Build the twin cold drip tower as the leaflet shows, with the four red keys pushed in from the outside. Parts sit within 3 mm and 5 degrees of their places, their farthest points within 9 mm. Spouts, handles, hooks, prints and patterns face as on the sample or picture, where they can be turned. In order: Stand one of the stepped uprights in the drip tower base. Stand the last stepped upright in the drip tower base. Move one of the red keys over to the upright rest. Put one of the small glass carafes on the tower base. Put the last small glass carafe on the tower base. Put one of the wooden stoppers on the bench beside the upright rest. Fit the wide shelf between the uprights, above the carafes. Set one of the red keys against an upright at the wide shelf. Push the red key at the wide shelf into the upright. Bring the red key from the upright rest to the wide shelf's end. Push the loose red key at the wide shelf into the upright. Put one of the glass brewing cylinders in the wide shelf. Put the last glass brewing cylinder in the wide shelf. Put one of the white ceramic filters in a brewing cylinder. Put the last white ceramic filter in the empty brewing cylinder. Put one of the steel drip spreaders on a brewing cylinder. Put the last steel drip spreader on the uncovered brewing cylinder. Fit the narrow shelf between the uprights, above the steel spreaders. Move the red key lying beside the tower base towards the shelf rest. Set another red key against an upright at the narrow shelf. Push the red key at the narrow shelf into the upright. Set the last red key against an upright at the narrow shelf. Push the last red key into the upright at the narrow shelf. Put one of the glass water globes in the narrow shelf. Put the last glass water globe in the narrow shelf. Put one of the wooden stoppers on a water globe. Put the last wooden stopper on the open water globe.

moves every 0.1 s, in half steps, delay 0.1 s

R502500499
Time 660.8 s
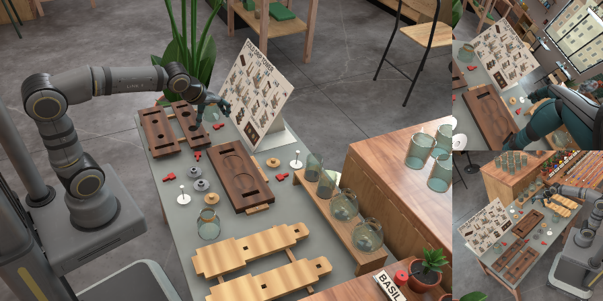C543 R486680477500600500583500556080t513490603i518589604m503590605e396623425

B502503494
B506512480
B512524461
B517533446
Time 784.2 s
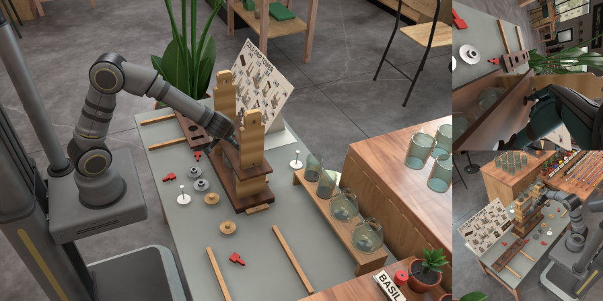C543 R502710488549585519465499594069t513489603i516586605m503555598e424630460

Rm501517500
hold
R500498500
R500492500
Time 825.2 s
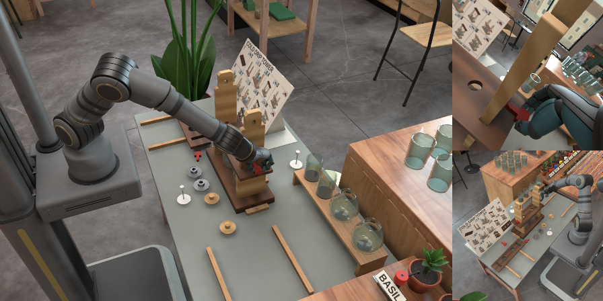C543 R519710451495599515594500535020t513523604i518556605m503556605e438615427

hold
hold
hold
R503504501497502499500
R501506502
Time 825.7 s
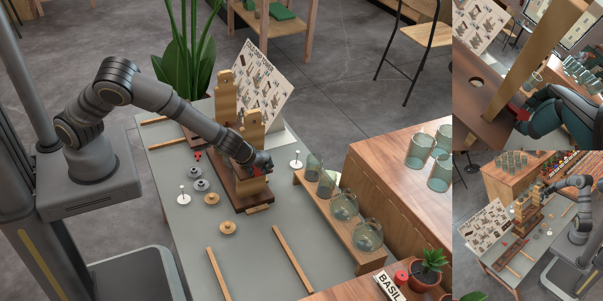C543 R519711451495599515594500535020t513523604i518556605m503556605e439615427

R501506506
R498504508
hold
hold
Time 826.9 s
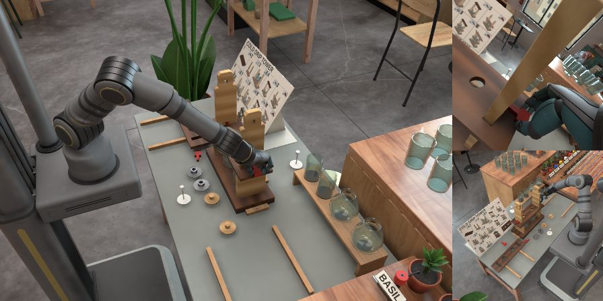C543 R519713452495599514594500534020t512523604i518556605m503556605e439615427

Rt500499500i500501500m500501500
Rt500499500i500502500m500502500
Rt500499499i500502499m500502499
Rt500498500i500503500m500503500
Rt500494500i500506500m500506500
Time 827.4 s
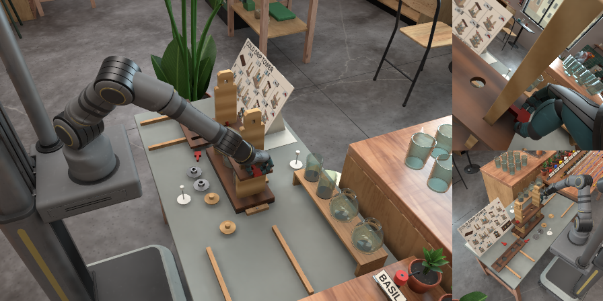C543 R519713452495599514594500534026t512520604i518558605m503559605e439615427

hold
hold
hold
R502494499
R502484496
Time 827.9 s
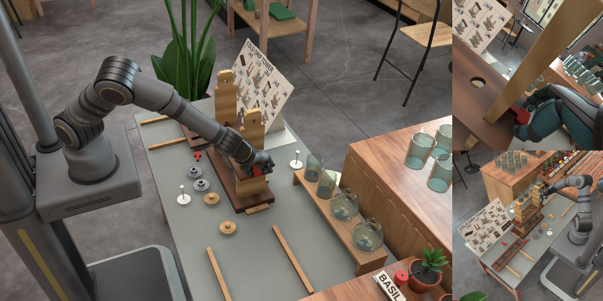C543 R519713452495599514594500534037t512515604i518564605m503564605e439615427

R498468492500506500500t501495500i500506500m500505500
R488452491500514500500t501489500i500511500m500511500
R473440493500526500500t500484500i500516500m500515500
R460430496500536500500t500482500i500517500m500517500
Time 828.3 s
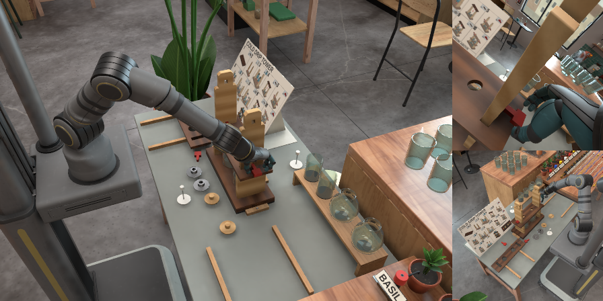C543 R518707451496599514595500530051t513508604i518572606m503571605e434610431

R452426498500544500500t500486499i500513499m500514500
R448426499500546500500t500492499
R446426500500548500500
R446426500501548502500
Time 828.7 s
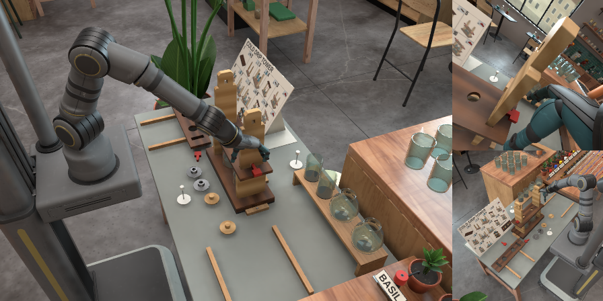C543 R511696451499599514600500509080t513492604i518586605m503587605e424602439

R446424500501548502500
R446426500501548502500
R450430498498546501500
R456438496498542501500
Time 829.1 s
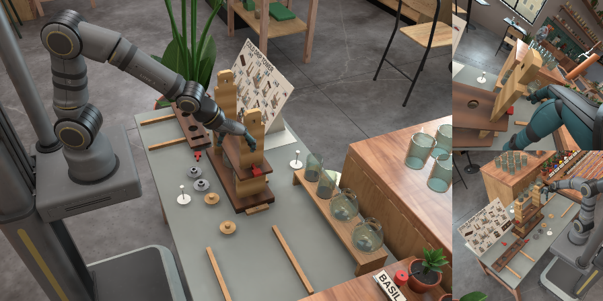C543 R502683451503599515598500481080t512491604i518585606m503588605e407597448

R466450494498534501500
R477464497500524500500
R487478498500514500500
hold
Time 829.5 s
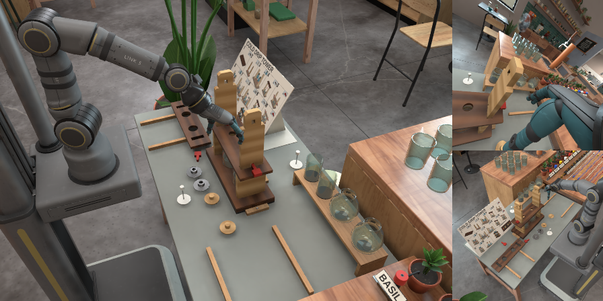C543 R495674450506599513592500460080t512491604i518585606m503588605e396596449

hold
hold
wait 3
R503500498
hold
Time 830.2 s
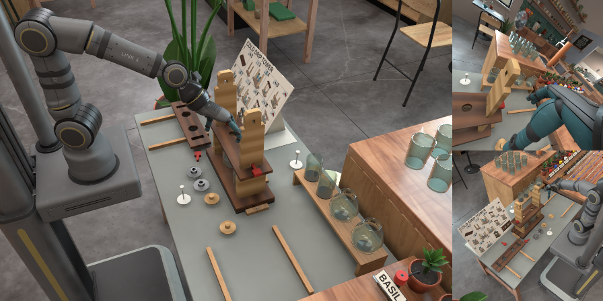C543 R494673451507599513591500458080t512491604i518585606m503588605e394596449

hold
hold
hold
R500508500504506502500
R495522496514518508500
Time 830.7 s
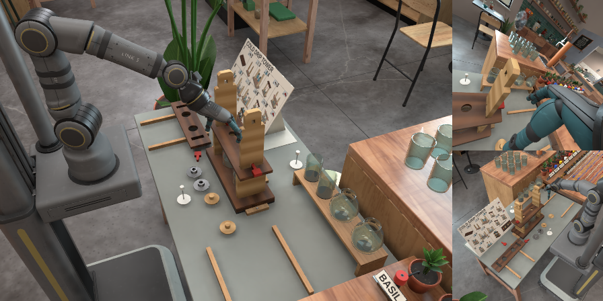C543 R495673450507599513591500458080t512491604i518585606m503588605e395596449

R489546493531538517500
R481570488549562527500
R472592489564588536500
R464608494578610544500
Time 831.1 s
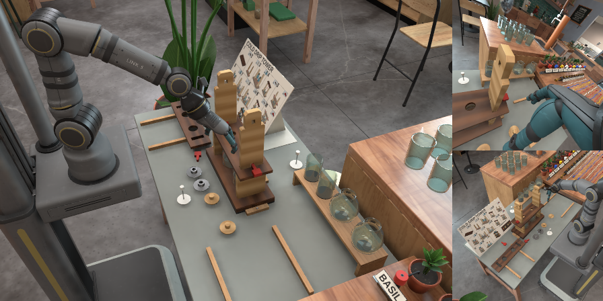C543 R491683450501593536572524435080t512491604i518585606m503588605e401596449

R459614501589632552500e581510475
R458610511599650560500e585516459
R461598521604664568500e583524436
R473580528611672576500e577532422
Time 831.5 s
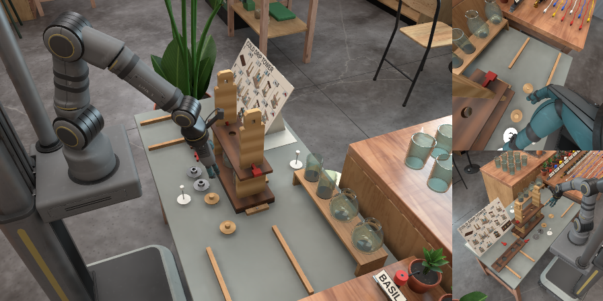C543 R486699452518569570505570429080t512491604i518585606m503588605e412598446

R488558531613672579500e564540408
R506534526614666581500e548546401
R524512516614654578500e530548398
R537494503611636573500e515550400
